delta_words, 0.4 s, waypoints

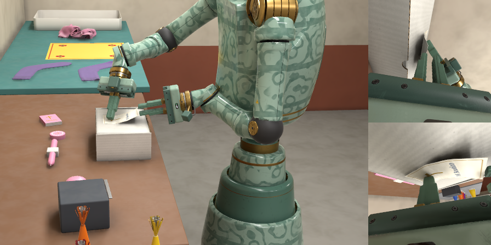R -213 566 1680, -15 76 -63, 97 0 -23, 0. L -114 546 1683, -98 18 -6, -18 -98 0, 12. Base. Camera 667, 1 33 94, 100 -3 0

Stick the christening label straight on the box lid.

R right 2 up 4 tipaway 1 open 1 L right 26 up 10 near 77 cw 14 tipright 4 open 40 B500500500
